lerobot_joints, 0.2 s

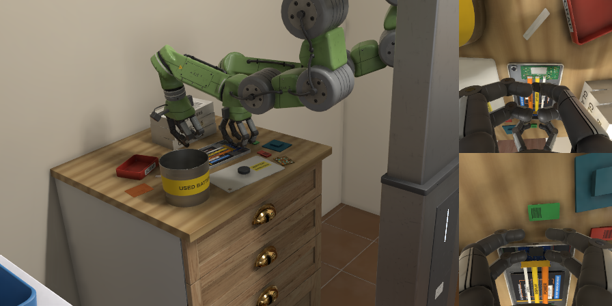R joints -28 1 55 40 39 -119 -103, 497 15 903, 0 -3 -100, -99 15 0, 27, tips 18 -21 130, 18 21 131, -18 22 131, -18 -21 131. L joints 6 -9 74 39 57 -133 -143, 521 215 971, -2 -13 -99, 99 -14 0, 0, tips 0 0 147, 18 -11 108, -18 -11 108, -18 11 108. Torso joints 805. Base. Camera -632 1231 1628, 63 -65 -41, -74 -67 -6
{"right_j1.pos": -27.8, "right_j2.pos": 0.9, "right_j3.pos": 55.4, "right_j4.pos": 39.6, "right_j5.pos": 39.1, "right_j6.pos": -119.4, "right_j7.pos": -103.3, "right_grip.pos": 21, "right_thumb_x.pos": 18.5, "right_thumb_y.pos": -21.3, "right_thumb_z.pos": 130.5, "right_index_x.pos": 18.4, "right_index_y.pos": 21.4, "right_index_z.pos": 131.0, "right_middle_x.pos": -18.4, "right_middle_y.pos": 21.6, "right_middle_z.pos": 130.5, "right_ring_x.pos": -18.4, "right_ring_y.pos": -21.2, "right_ring_z.pos": 130.5, "left_j1.pos": 6.5, "left_j2.pos": -9.0, "left_j3.pos": 73.7, "left_j4.pos": 38.7, "left_j5.pos": 56.8, "left_j6.pos": -133.0, "left_j7.pos": -143.4, "left_grip.pos": 0, "left_thumb_x.pos": 0.0, "left_thumb_y.pos": 0.1, "left_thumb_z.pos": 146.8, "left_index_x.pos": 18.4, "left_index_y.pos": -11.4, "left_index_z.pos": 108.2, "left_middle_x.pos": -18.4, "left_middle_y.pos": -11.2, "left_middle_z.pos": 108.5, "left_ring_x.pos": -18.4, "left_ring_y.pos": 11.2, "left_ring_z.pos": 108.1, "t1.pos": 805.4, "forward.pos": 0.0, "left.pos": 0.0, "turn_left.pos": 0.0}

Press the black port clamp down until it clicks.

{"right_j1.pos": -28.3, "right_j2.pos": 1.0, "right_j3.pos": 56.7, "right_j4.pos": 39.3, "right_j5.pos": 39.7, "right_j6.pos": -121.5, "right_j7.pos": -102.7, "right_grip.pos": 21, "right_thumb_x.pos": 18.5, "right_thumb_y.pos": -21.4, "right_thumb_z.pos": 130.8, "right_index_x.pos": 18.4, "right_index_y.pos": 21.2, "right_index_z.pos": 130.5, "right_middle_x.pos": -18.4, "right_middle_y.pos": 21.3, "right_middle_z.pos": 130.6, "right_ring_x.pos": -18.4, "right_ring_y.pos": -21.5, "right_ring_z.pos": 130.6, "left_j1.pos": 6.5, "left_j2.pos": -9.0, "left_j3.pos": 73.7, "left_j4.pos": 38.7, "left_j5.pos": 56.8, "left_j6.pos": -133.0, "left_j7.pos": -143.5, "left_grip.pos": 0, "left_thumb_x.pos": 0.0, "left_thumb_y.pos": 0.2, "left_thumb_z.pos": 147.0, "left_index_x.pos": 18.4, "left_index_y.pos": -12.1, "left_index_z.pos": 108.9, "left_middle_x.pos": -18.4, "left_middle_y.pos": -11.3, "left_middle_z.pos": 108.6, "left_ring_x.pos": -18.4, "left_ring_y.pos": 11.5, "left_ring_z.pos": 107.9, "t1.pos": 805.4, "forward.pos": 0.0, "left.pos": -0.1, "turn_left.pos": 0.0}
